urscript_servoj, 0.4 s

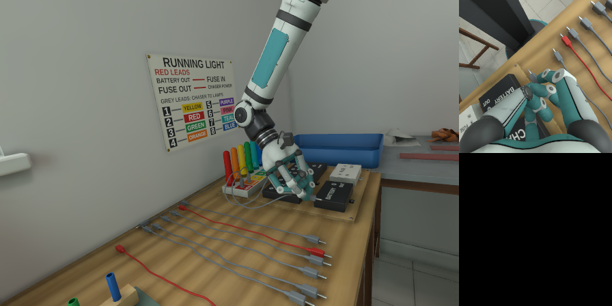R joints 3 48 96 6 74 -1, 465 9 74, -61 14 -78, 78 -5 -62, 18, tips 0 29 99, 15 -3 145, 6 -9 116, -6 -10 116, -7 0 140. Torso joints 659. Base. Camera 308 489 319, 59 -77 -24, -80 -58 -13
servoj([0.0454, 0.8313, 1.6817, 0.1128, 1.2939, -0.0145])
rq_move(226)
set_thumb([0.000, 0.029, 0.099])
set_index([0.015, -0.003, 0.145])
set_middle([0.006, -0.009, 0.116])
set_ring([-0.006, -0.010, 0.116])
set_little([-0.007, 0.000, 0.140])
set_torso([0.659])
set_base([0.000, 0.000, 0.0000])

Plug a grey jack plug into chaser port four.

servoj([0.1137, 0.7474, 1.6042, 0.2529, 1.1484, -0.3320])
rq_move(224)
set_thumb([0.000, 0.028, 0.100])
set_index([0.004, -0.001, 0.139])
set_middle([-0.005, -0.011, 0.106])
set_ring([0.006, -0.011, 0.105])
set_little([0.003, -0.001, 0.134])
